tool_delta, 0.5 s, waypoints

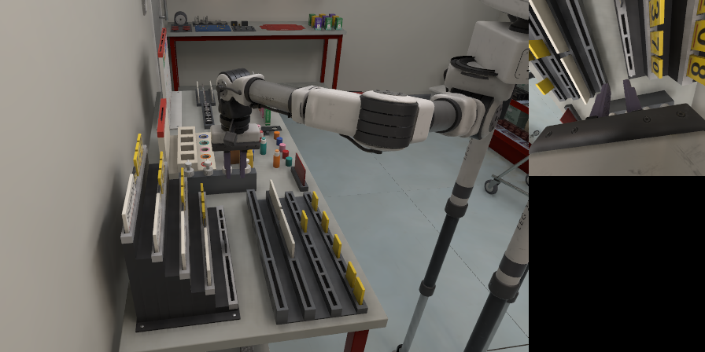R -59 512 862, -1 100 0, -99 -1 -17, 24. Base. Camera 656, 1 52 86, 100 -3 0

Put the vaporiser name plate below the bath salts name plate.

R495401536501500500500 B500500500
